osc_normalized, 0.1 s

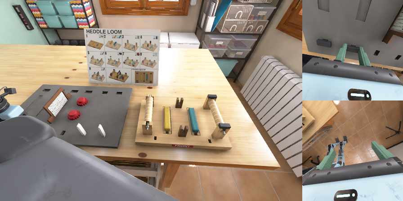R 326 -378 270, 0 0 -100, 0 -100 0, 110. L 193 622 29, 0 0 -100, 35 -94 0, 35. Base. Head 24 45. Camera 143 33 474, 65 29 -71, 40 -91 0

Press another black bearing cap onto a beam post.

[0.000, 0.000, 0.000, 0.000, 0.000, 0.000, -1.00, 0.000, 0.001, 0.019, 0.000, 0.000, 0.000, 0.54, 0.000, 0.000, 0.000, 0.000, 0.000]
